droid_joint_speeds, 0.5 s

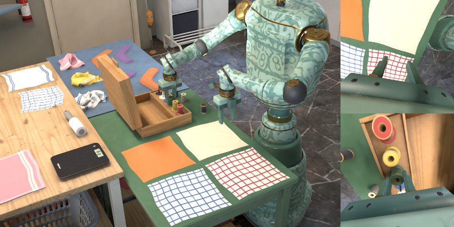R joints 41 35 -39 91 90 -123 -16, 485 -274 880, 2 0 -100, 100 0 2, 29. L joints 79 37 -87 110 111 -108 18, 419 142 968, -1 0 -100, -100 -1 1, 51. Torso joints 381. Base. Camera 1296 1447 1966, -36 -77 -52, -89 45 -5

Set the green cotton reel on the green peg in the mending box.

[0.00, 0.00, 0.00, 0.00, 0.00, 0.00, 0.00, 0.60, 0.00, 0.00, 0.00, 0.00, 0.00, 0.00, 0.00, 0.54, 0.000, 0.000, 0.000, 0.000]
